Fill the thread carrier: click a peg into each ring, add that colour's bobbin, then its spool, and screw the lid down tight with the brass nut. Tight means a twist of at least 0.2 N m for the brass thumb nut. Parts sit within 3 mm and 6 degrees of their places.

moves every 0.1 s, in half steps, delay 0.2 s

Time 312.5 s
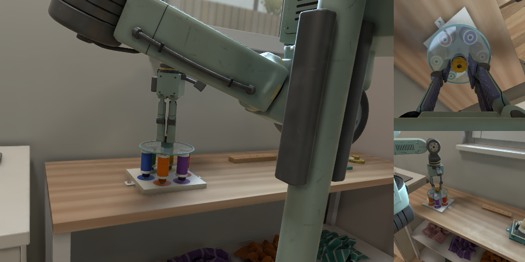C511 R486540441500600500493500400034e467482353

R500500500500394500500
R500500500500400500500e498506499
R500500500500434500500e494516500
R500500500500472500500
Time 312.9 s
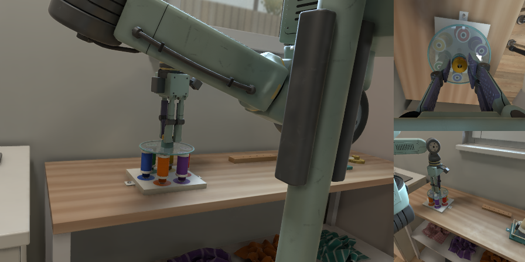C511 R486540441500600500563500422034e467482353

R500500500
R500500500500500500485
hold
R500500500
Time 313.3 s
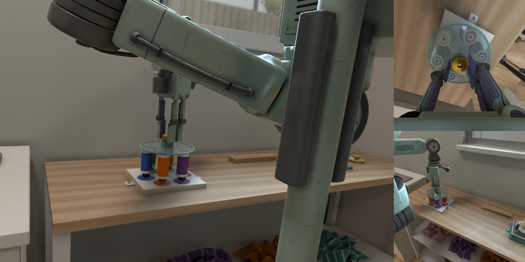C511 R486540441500600500578500437034e467483353

hold
hold
hold
R500500500500508500500
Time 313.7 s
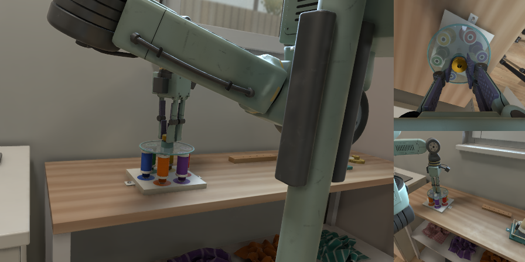C511 R486540441500600500577500437028e467484353

R500500500500544500500
R500500500500582500500
R500500500500604500500
R503500500500610500500
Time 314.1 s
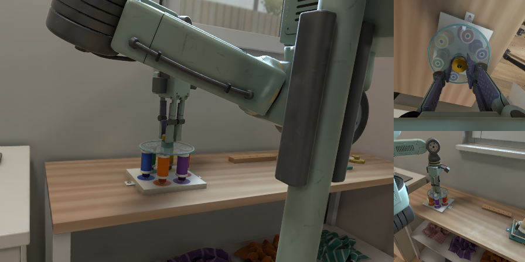C511 R486540441500600500564500423028e466485353

R501500498500614500500
R498500499500612500500e497508500
R497502500500610500500
R500500500500612500500e501494498
